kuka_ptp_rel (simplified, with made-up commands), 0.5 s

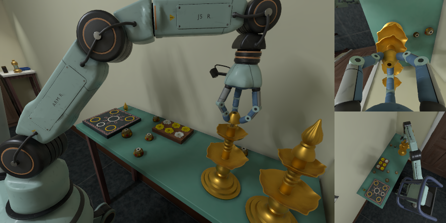R joints 52 27 54 5 93 -9, 350 -433 282, -6 -2 -100, 74 -67 -3, 30, tips 0 -25 146, 20 11 145, -18 11 146. Torso joints 153. Base. Camera -84 -514 489, 72 55 -44, 61 -80 0

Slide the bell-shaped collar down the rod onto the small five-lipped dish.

PTP_REL {A1 -0.24, A2 -0.40, A3 3.84, A4 -0.03, A5 -3.45, A6 -0.09}
GRIP(14.8)
